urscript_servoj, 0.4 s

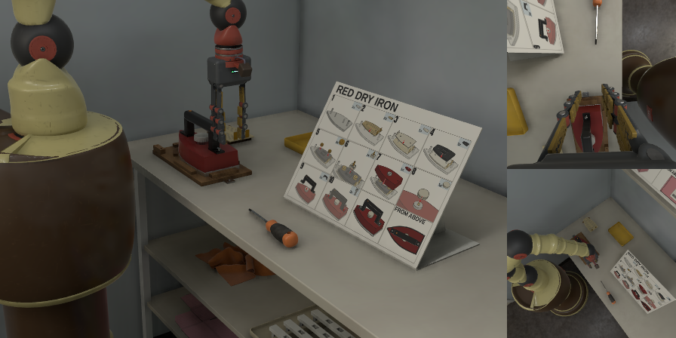R joints 27 -3 38 113 -2 30 -103, 393 -188 153, 0 -2 -100, -98 21 -1, 44. Torso joints 252. Base. Camera -667 -1412 701, 63 68 -37, 74 -68 1
servoj([0.4692, -0.0453, 0.6658, 1.9791, -0.0303, 0.5292, -1.7983])
rq_move(170)
set_torso([0.252])
set_base([0.000, 0.000, 0.0000])

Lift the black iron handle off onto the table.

servoj([0.2031, -0.0827, 0.6358, 1.9943, -0.0070, 0.5882, -1.5742])
set_base([0.000, 0.000, 0.0001])
